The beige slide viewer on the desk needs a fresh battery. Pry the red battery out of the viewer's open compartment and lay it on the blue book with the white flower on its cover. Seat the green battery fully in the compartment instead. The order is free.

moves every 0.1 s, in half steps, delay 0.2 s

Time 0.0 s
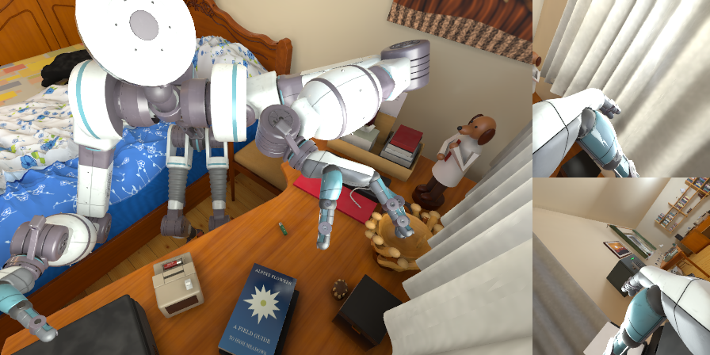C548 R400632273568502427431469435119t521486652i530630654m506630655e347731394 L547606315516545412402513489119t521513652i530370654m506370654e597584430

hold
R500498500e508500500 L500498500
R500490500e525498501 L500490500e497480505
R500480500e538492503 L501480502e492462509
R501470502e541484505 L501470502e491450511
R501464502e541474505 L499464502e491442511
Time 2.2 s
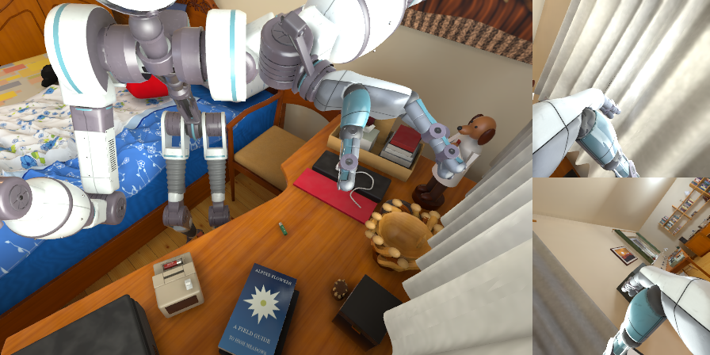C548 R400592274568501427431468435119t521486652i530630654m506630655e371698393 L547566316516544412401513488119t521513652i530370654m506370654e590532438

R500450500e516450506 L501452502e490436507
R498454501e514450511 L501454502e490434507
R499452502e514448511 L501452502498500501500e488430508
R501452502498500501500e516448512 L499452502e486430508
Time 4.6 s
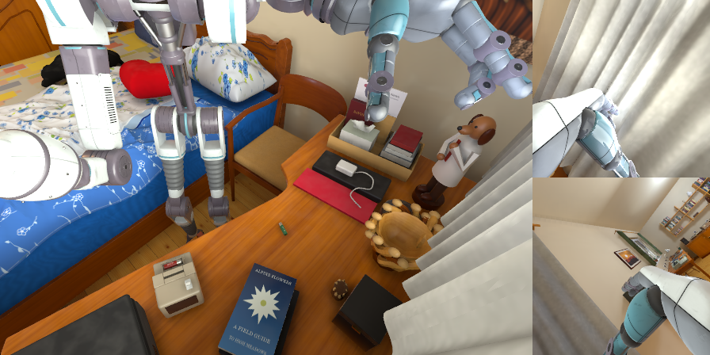C548 R400565273568502427431469435119t521486652i530630654m506630655e384661405 L547538315516546413402513488096t521514652i524371653m505424636e577481441

hold
Lm500501496
hold
Lm500500499e495492504
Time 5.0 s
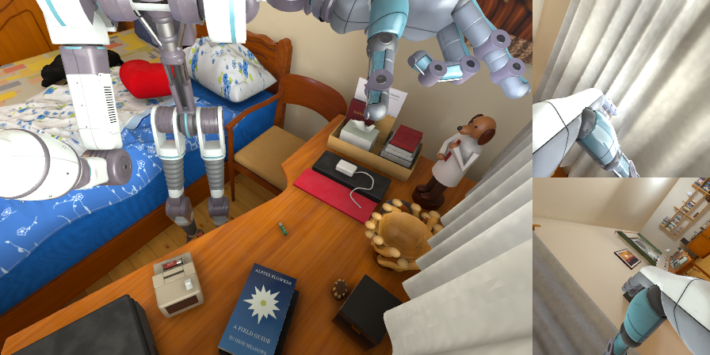C548 R400565273568502427431469435119t521486652i530630654m506630655e384661405 L547538315516546413402513488085t521514652i522371653m508446594e577481441

Le481476506
Le467460508
Le461452507
Le456450507
Le452450506
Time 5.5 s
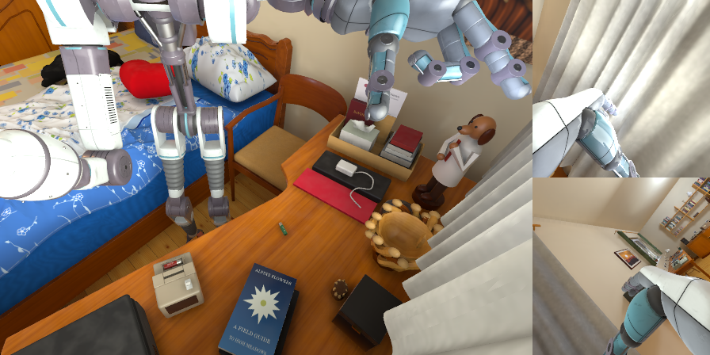C548 R400565273568502427431469435119t521486652i530630654m506630655e384661404 L547538315516546412402513488085t521514652i522371653m509446593e573477442

Le451454504
L500502500t500498501i499509502e464466504
L497512503502500508500t500495501i499513502e499498504
L494532508507502517500t500492501i500514501e529524506
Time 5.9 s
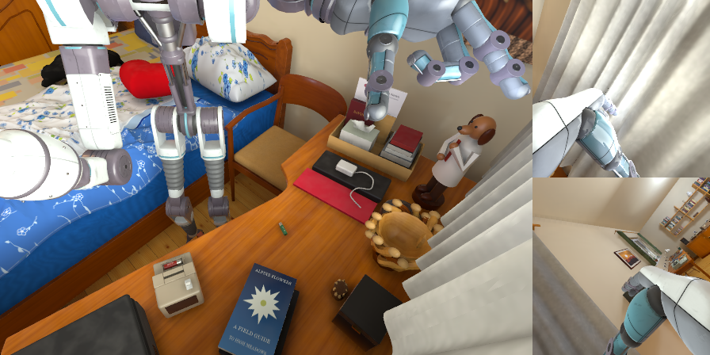C548 R400565273568502427431469435119t521486652i530630654m506630655e384661405 L547538315516545412402513488085t521514652i522371653m509446593e564467443

L493558512512504532500t500489501i500512500e547542511
L490582515515504544500t500488501i500511500e561556515
L484602517518506555500i500511498e572574518
L478614519520508561500t500495499i501511492e580590522
